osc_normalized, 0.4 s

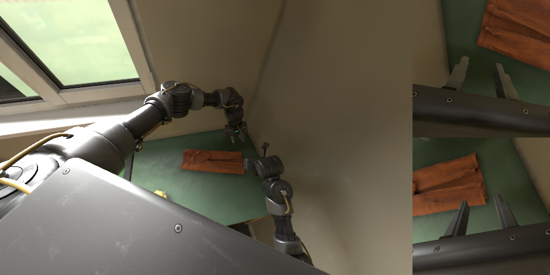R 492 -63 153, 46 18 -87, 32 -95 -2, 42. L 615 34 150, 7 -26 -96, -37 89 -26, 42. Base. Head 22 53. Camera 120 27 787, 56 23 -80, 37 -93 0

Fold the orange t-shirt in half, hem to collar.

[-0.018, 0.160, 0.002, 0.001, 0.001, 0.071, 0.24, -0.003, 0.036, 0.000, 0.000, 0.000, 0.014, 0.24, 0.039, -0.001, -0.070, 0.000, 0.000]
